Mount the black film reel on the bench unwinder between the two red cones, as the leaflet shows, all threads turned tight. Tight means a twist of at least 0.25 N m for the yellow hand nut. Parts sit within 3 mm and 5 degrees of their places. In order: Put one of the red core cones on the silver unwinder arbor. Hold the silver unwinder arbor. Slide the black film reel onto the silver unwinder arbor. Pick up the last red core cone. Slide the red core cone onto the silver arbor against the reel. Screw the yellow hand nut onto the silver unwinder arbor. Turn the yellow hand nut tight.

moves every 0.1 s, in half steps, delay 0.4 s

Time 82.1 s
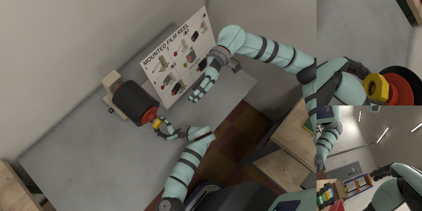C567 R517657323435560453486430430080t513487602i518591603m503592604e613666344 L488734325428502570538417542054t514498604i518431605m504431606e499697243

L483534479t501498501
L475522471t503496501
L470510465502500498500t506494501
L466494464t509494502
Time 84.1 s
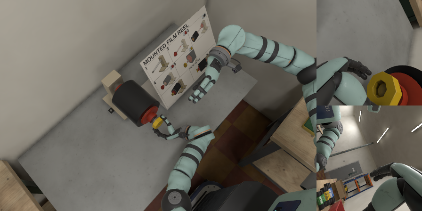C567 R517657323435560453487430430080t513487602i518591603m503592604e613666344 L488740326427500568538417541069t509503604i518422605m504421606e504693247

L466496464t508496501
L468478467t510500501
L475466475t510504501
L485456487t510509500
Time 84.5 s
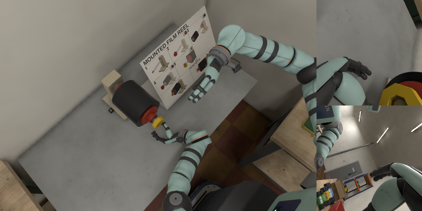C567 R517657323435560453486430430080t513487602i518591603m503592604e613666344 L483745321427501569539418542060t505494604i518422605m504421606e501696244

L496452498t507511499
L507456512t503513499
L517462519t499512499
L525474525t496510499
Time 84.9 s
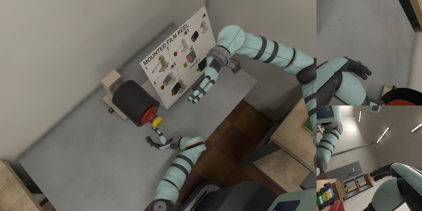C567 R516657322435560453487430430080t513487602i518591603m503592604e613666344 L479740317427500569539418541056t515490605i518422605m504421606e491695239

L527488527
L525504525t495503499
L523516521t494500499
L517526513t494498500
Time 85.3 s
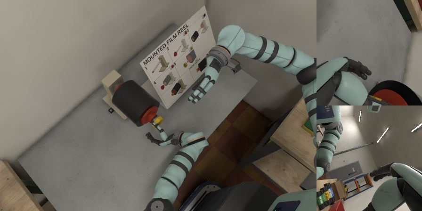C567 R517657323435560453487430430080t513487602i518591603m503592604e613666344 L482733321427500569538417541069t520503605i518422605m504421606e492692242

L508534504t495496500
L496538492t496494501
L485536483t498493501
L477526473t501493501
